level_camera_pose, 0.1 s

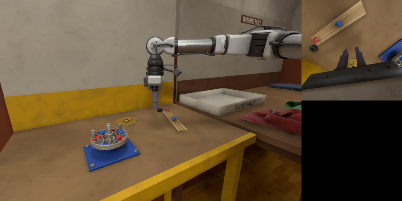R 19 175 574, 1 100 0, -11 0 -99, 23. Base. Camera 265, 0 26 96, 100 0 0
R505544394501600500489500401023 B500500500

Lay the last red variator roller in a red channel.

R512545406501600501500501400023
